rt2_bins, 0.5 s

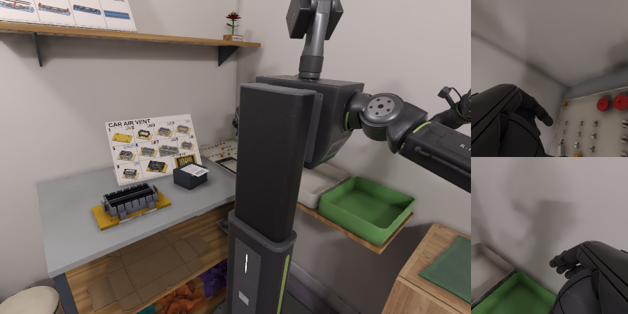R 326 -267 359, -11 51 -85, 98 18 -2, 81, tips 13 -10 103, 18 89 104, 3 90 105, -11 90 102, -24 88 86. L 346 575 158, 0 36 -93, -73 -64 -25, 25, tips 12 -13 104, 13 -65 105, 5 -37 63, -8 -34 56, -18 -32 50. Base. Camera -609 -375 578, 65 65 -40, 72 -69 4

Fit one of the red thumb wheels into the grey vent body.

0 127 127 128 128 128 128 0 128 128 128 128 128 128 128 128 128 128 128 128 128 128 128 127 127 129 128 128 128 176 128 128 128 128 128 128 128 128 128 128 128 128 128 128 128 133 130 125
